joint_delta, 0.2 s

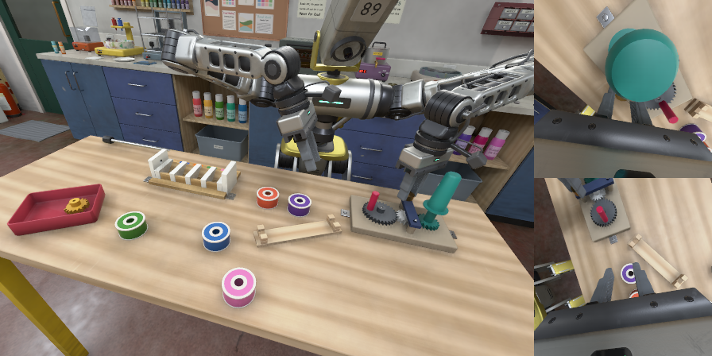R joints 124 41 -104 110 -59 64 -11, 406 -61 143, 11 43 -90, 97 -24 0, 34. L joints -50 135 59 116 114 -78 -86, 381 184 67, 0 0 -100, 54 -84 0, 26. Torso joints 241. Base. Camera 890 -121 411, -83 -7 -56, -12 99 5

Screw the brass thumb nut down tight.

R500500500499501501499500 L470488536498484478227474 B500500500
